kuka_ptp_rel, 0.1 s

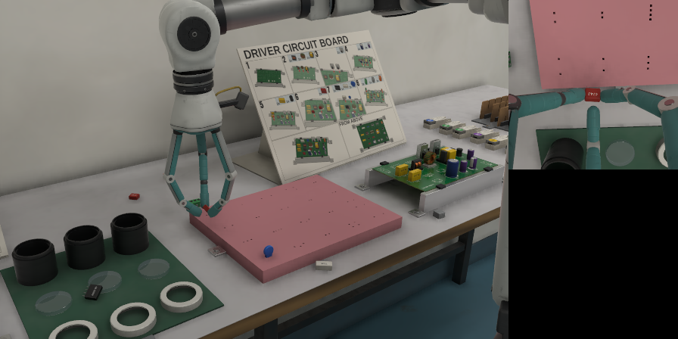R joints 87 51 -95 97 -96 84 106, 515 -218 59, -1 -5 -100, -52 85 -4, 16, tips 0 -17 199, 12 8 199, -10 6 199. Torso joints 350. Base. Camera 47 425 457, 46 -80 -38, -87 -50 0

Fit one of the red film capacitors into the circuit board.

PTP_REL {A1 0.08, A2 3.64, A3 0.05, A4 3.61, A5 -1.57, A6 0.07, A7 4.14}
GRIP(0.8)
